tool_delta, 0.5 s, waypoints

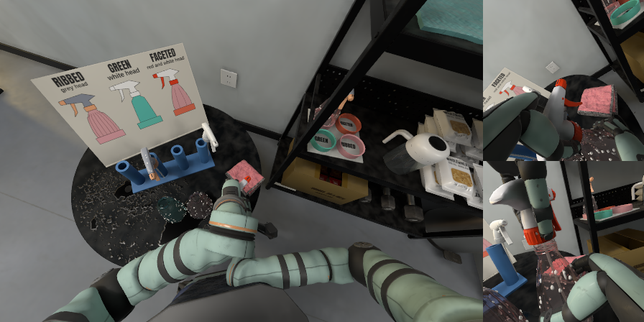R 18 569 117, -60 50 62, 72 1 70, 59, tips 13 5 105, 18 75 106, 3 78 105. L 22 473 118, 1 100 1, 8 0 -100, 27, tips 12 -18 104, 17 -57 105, 3 -58 105. Base. Head -12 34. Camera 637, 9 89 44, 100 -10 0

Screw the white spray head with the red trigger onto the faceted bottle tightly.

R500500501500500500485t500526497i499483499m500491499 L499500508499500559485t502473491i499518494m501510497 B500500500
